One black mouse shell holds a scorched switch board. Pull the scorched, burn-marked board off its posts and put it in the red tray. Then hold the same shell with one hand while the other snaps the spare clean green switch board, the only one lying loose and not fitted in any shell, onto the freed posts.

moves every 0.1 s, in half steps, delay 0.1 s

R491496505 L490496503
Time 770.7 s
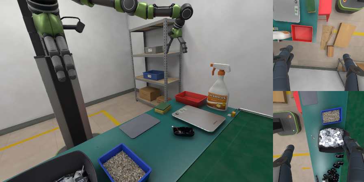C519 R445511335500600500561500421126t500425646i512574647m488574647e391424371 L566511475500600500440500580126t500575645i512426647m488426647e493434478

hold
R493498504498500499500
R498502501496500499500 Le498500499
R504506499491502498500 L490494501e496504499
R508512498487502497500 Le498508499
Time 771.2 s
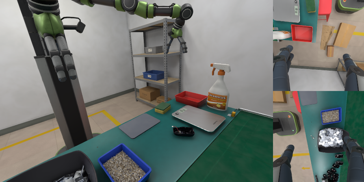C519 R445511335500600498561499420126t500425646i512574647m488574647e390426372 L566511476500600500439500580126t500575645i512426647m488426647e494433478

R511514495481504497500e499542519
R515518494476504496500e498550523
R517520493474506495500e495562528 Le499498498
R521520494471506494500e493564533
R523518494466508491500e492570538
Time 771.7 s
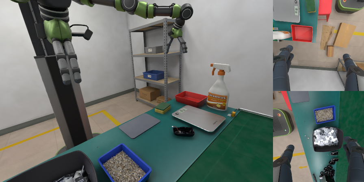C519 R450515332502599483558485420126t500425646i512574647m488574647e390437377 L566511475500600500440500580126t500575645i512426647m488426647e494433478

R524514495464510489500e489574543 Le498504499
R523512500461512488500
R519506503460514484500
R517502508460516482500
R511498511459518478500
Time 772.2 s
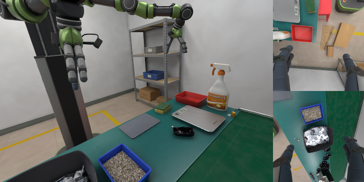C519 R456518331508590458549460423126t500425646i512574647m488574647e385455387 L566511475500600500440500580126t500575645i512426647m488426647e494433478

R504496513458522474500
R494500516459528466500
R482504517463536456500
R468512519468544447500
R456516521475548439500
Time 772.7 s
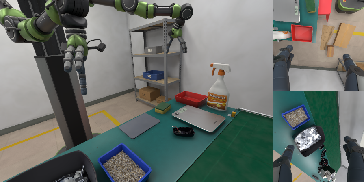C519 R456518333515575435524434429126t500425646i512574647m488574647e377470396 L566511476500600500439500580126t500575645i512426647m488426647e494433478

R444520524483552432500
R435516528490552428500
R428512533496552426500
R425504536502550427500
R423494538507548428500
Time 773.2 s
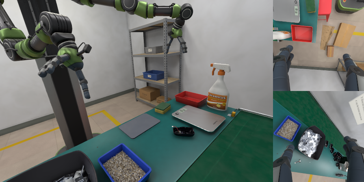C519 R443521339520559422460432438126t500425646i512574647m488574647e349491411 L566511475500600500439500580126t500575645i512426647m488426647e494433478

R424486540512544430500
R425478544515540434500
R427472543516536437500
R433468542515532442500
R439466540514528446500
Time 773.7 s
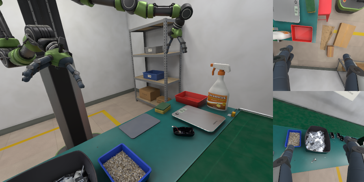C519 R429517347524557421420466450126t500425646i512574647m488574647e327497423 L566511476500600500439500580126t500575645i512426647m488426647e494432478

R446466536514522453500
R451466532513518459500
R460470528511514466500
R467474522509512473500
R476480517507508479500
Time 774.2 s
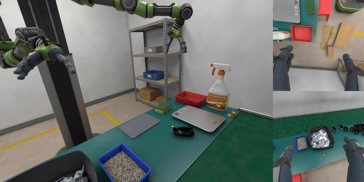C519 R420511353530556423409494460126t500425646i512574647m488574647e313497430 L565511476500600500439500580126t500575645i512426647m488426647e494432478

hold
R491492505502502493500
hold
hold
hold
hold
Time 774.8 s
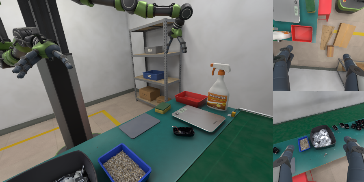C519 R419509354532556423408500462126t500425646i512574647m488574647e311497432 L566511476500600500440500580126t500575645i512426647m488426647e494432478

hold
R494498502
hold
R494498502
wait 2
Rt500501500i500499500m500499500 L510494476498492486500t500498500i500502500m500502500
Rt500510500i500490500m500490500 L528490451496482472500t500490500i500510500m500510500
Rt500512500i500488500m500488500 L544482419494468456500t500488500i500512500m500512500
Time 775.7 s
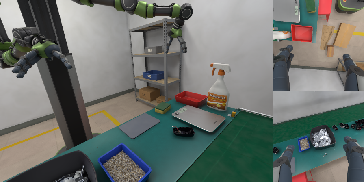C519 R418509355532556423408500462126t500426646i512573647m488573647e311497432 L567511474503600500438502578126t500574646i512427647m488427647e493435477

Rt500511500i500489500m500489500 L553476400491458446500t500489500i500511500m500511500
Rt500510499i500490499m500490499 L553468385486452444500t500489500i500511500m500511500
Rt500511500i500489500m500489500 L550464382482448445500t500489500i500511500m500511500
Rt500511500i500489500m500489500 L541460380479444448500t500489500i500511500m500511500
Rt500512500i500489500m500489500 L532458383476440451500t500489500i500511500m500511500
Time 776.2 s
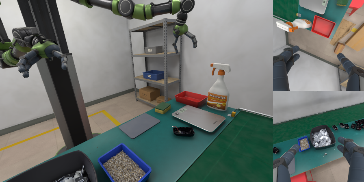C519 R418509354532556423408500462094t500444646i512555647m488555647e311497432 L579506453538592499423532556093t500556646i512446647m488446647e488442469

Rt500503500i500498500m500498500 L522458384471438456500t500497500i500502500m500502500
Rt500512500i500491500m500491500 L510460387466438460500t500488500i500509500m500509500
Rt500501500i500499500m500499500 L498464388463438465500t500500499i500500499m500500499
Rt500511500i500491500m500491500 L488468389461436471500t500490499i500508499m500508499
Rt500498500i500500499m500500499 L476474392458436476500t500501500i500501500m500501500
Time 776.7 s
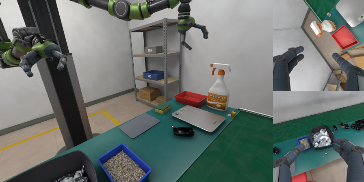C519 R418509354532556423408500462073t500455646i512545647m488545647e311497432 L584499432561579503422560517073t500545646i512455647m488455647e483445462

L468480393456434483500t500501500
Ri500502500m500502500 L456486394453436488500i500498500m500498500
L448492394453436495500i500499500m500499500
L436500395450438499500
L427502396450438506500
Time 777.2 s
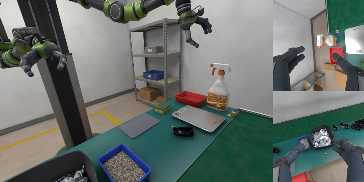C519 R418509354532556423408500462074t500454646i512545647m488545647e311497432 L577495408567573511436565459073t500546645i512455646m488455646e476450453

L417510396449440512500
L410512394449442516500
L404516394448444523500
L397518392447446527500
L391516393448448531500
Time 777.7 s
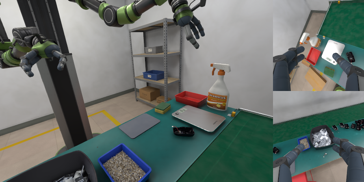C519 R418509354532556423408500462074t500454646i512545647m488545647e311497432 L563497389557582510455541421073t500546645i512455646m488455646e469455448

L389516398451454534500
L401510413457462533500
L421508433466472528500
L449504458
L471502479490492509500
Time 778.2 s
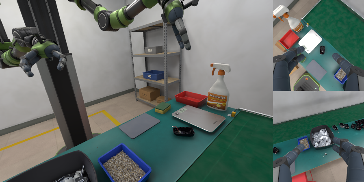C519 R418509354532556423408500462074t500454646i512545647m488545647e311497432 L542501368535593496479504402073t500546645i512455646m488455646e461461445

hold
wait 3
L499496502
hold
L497494503
L497494503
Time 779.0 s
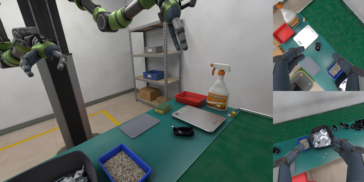C519 R418509354532556423408500462074t500454646i512545647m488545647e311497432 L539501366533594494481500402073t500546645i512455646m488455646e461461445

hold
hold
hold
R498500501 L499498502
R498506501 L499504502
R498514501e504514499 L497512503e502512499
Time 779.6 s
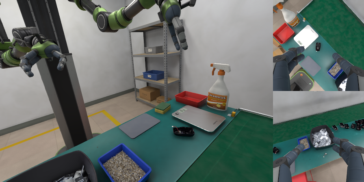C519 R418509354532556423408500462074t500454646i512545647m488545647e311497432 L539501366533594494481500402073t500546645i512455646m488455646e461462445

R496524501e504526499 L496522501e502524499
R496534501e504540499 L496534501e501536498
R498544501e504548499 L498542501e501544498
R498554501e504554499 L498552501e502550499
R499564502e502556499 L498562501e500556500
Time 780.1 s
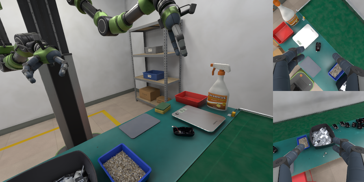C519 R418517354532556424408500462074t500454646i512545647m488545647e311504432 L539508366533594494481500402073t500546645i512455646m488455646e461469445

R499566502e500558500 L499566502e500556500
R499566502e502558499 L497564503e500556500
R498560501e502558499 L497560503e500556500
R498556501e504558499 L496556501e501554498
R496556501e504558499 L498556501e501554498
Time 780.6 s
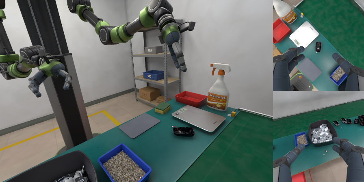C519 R418530354532556423408500462074t500454646i512545647m488545647e310516432 L539521367533594494481500402073t500546645i512455646m488455646e461481445

R498556501e504558499 L498556501e501554498
R498554501e504558499 L498554501e501554498
R498556501e504558499 L498554501e502554499
R498556501e502558499 L496556501e502556499
R497556503e502558499 L497554503e502556499
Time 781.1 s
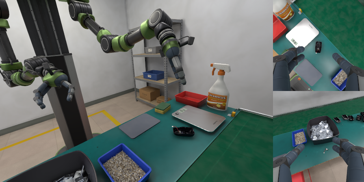C519 R418541354532556423408500462074t500454646i512545647m488545647e310528432 L539533366533594494481500402073t500546645i512455646m488455646e461492445

R497558503e502558499 L497556503e502556499
R499556502e504558499 L499554502e502554499
R498556501e504558499 L498556501e501554498
R498554501e503558497 L498554501e501554498
R498556501e504558499 L498554501e501554498
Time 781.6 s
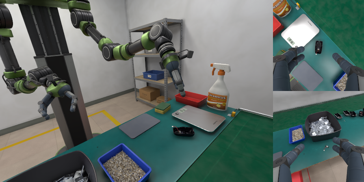C519 R418553354532556423408500462074t500454646i512545647m488545647e310539432 L539545367533594494481500402073t500546645i512455646m488455646e461504445

R498556501e504558499 L498554501e502556499
R498556501e504558499 L498554501e502556499
R498556501e504558499 L498554501e502556499
R498556501e504558499 L498556501e500556500
R498558501e502558499 L499558502e500556500
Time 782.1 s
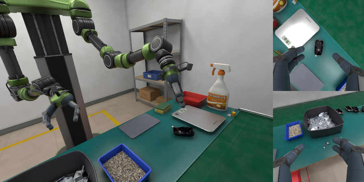C519 R418565354532556423408500462074t500454646i512545647m488545647e310551432 L539556366533594494481500402073t500546645i512455646m488455646e461515445

R499558502e502558499 L497558503e500556500
R499556502e504558499 L497554503e500556500
R499556502e504558499 L498554501e501556498
R498556501e504558499 L498554501e501556498
R498554501e504558499 L498552501e501554498
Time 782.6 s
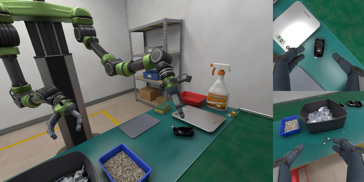C519 R418576354532556423408500462074t500454646i512545647m488545647e310563432 L539568367533594494481500402073t500546645i512455646m488455646e461527445

R498546501e505558496 L498546501e501554498
R498538501e505552496 L498536501e501546498
R498526501e505538496 L498526501e501534498
R498516501 L498514501
hold
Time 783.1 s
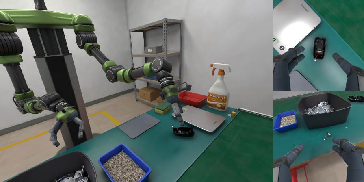C519 R418583354532556423408500462074t500454646i512545647m488545647e311571432 L539575367533594494481500402073t500546645i512455646m488455646e461535445

hold
hold
hold
L506518498t500499500
L515540496t500495500i500504500m500504500
L526564495498500499500t500496500
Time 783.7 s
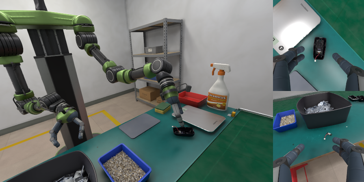C519 R418584354532556423408500462074t500454646i512545647m488545647e311572432 L539576366533594494481500402073t500546645i512455646m488455646e461536445

L528578494t500496500
L524576495t500491499i500508499m500508499
L515562496t500498500i500501500m500501500
L506538498t500492499i500507500m500507500
L500518500t500502501i500499501m500499501
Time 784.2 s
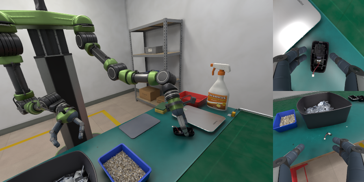C519 R418584354532556423408500462074t500454646i512545647m488545647e311572432 L545591365533594493481500402059t500538645i512462646m488462646e465531443

hold
Lt500497500i500504500m500504500
Lt500495500m500505500
hold
Lt500495500i500505500m500505500
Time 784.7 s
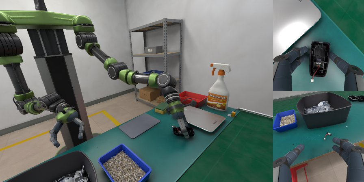C519 R418584354532556423408500462074t500454646i512545647m488545647e311572432 L545592365534594493481500402052t500534645i512466647m488464647e465530443

Lt500495500i500505500m500505500
L498500501t500495500i500505500m500505500
Lt500501500i500500499m500505500
Lt500501500i500499500m500505500
Lm500505500
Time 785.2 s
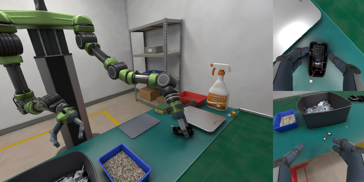C519 R418584354532556423408500462074t500454646i512545647m488545647e311572432 L545592365534594493481500402046t500531646i512468647m488468647e465530443

Lm500505500
Lm500505500
Lt500497500i500502500m500502500
Lt500490498i500507499m500506499
Lt500484496i500512498m500511498
